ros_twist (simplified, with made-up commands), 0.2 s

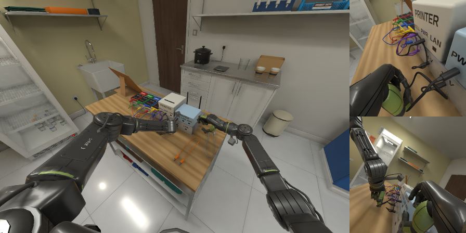R 618 17 155, 15 71 -69, 33 62 71, 17, tips 17 24 106, 17 70 108, 6 43 75, -10 41 66, -21 40 59. L 643 230 20, 37 -16 -92, -33 -94 3, 0, tips 18 -41 105, 19 -55 107, 6 -45 63, -10 -43 56, -22 -41 51. Base. Head 16 39. Camera 108 24 627, 75 21 -63, 27 -96 0

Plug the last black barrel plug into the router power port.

right_twist: {linear: {x: 0.000, y: 0.000, z: 0.000}, angular: {x: 0.00, y: 0.00, z: 0.00}}
right_gripper: {position: 0.017}
right_thumb: {thumb_x: 0.000, thumb_y: 0.000, thumb_z: 0.000}
right_index: {index_x: 0.000, index_y: 0.000, index_z: 0.000}
right_middle: {middle_x: 0.000, middle_y: 0.000, middle_z: 0.000}
right_ring: {ring_x: 0.000, ring_y: 0.000, ring_z: 0.000}
right_little: {little_x: 0.000, little_y: 0.000, little_z: 0.000}
left_twist: {linear: {x: 0.000, y: 0.000, z: 0.000}, angular: {x: 0.00, y: 0.00, z: 0.00}}
left_gripper: {position: 0.000}
left_thumb: {thumb_x: -0.001, thumb_y: 0.039, thumb_z: 0.010}
left_index: {index_x: -0.005, index_y: -0.032, index_z: 0.009}
left_middle: {middle_x: 0.000, middle_y: 0.005, middle_z: 0.020}
left_ring: {ring_x: 0.002, ring_y: 0.003, ring_z: 0.020}
left_little: {little_x: 0.003, little_y: 0.009, little_z: 0.029}
cmd_vel: {linear: {x: 0.000, y: 0.000}, angular: {z: 0.00}}
head: {pan: 0.00, tilt: 0.00}
